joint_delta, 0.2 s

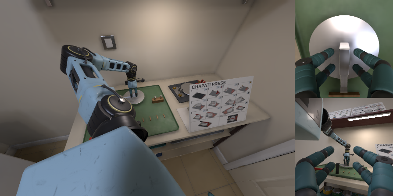R joints 54 52 -120 107 27 73 96, 244 -40 970, -7 86 50, 100 5 5, 36, tips 19 -26 131, 19 26 131, -19 26 131, -19 -27 131. L joints 54 111 -85 92 -77 61 -128, 248 631 881, 0 0 -100, -26 -97 0, 37, tips 19 26 131, 19 -27 131, -19 -26 131, -19 27 131. Torso joints 712. Base. Head 63 46. Camera 88 74 1414, 32 62 -72, 89 -45 0

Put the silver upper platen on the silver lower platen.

R500500500500500500500501t500500500i500500500m500500500r500500500 L500500500500500500500494t500495500i500505500m500505500r500496500 B500500500
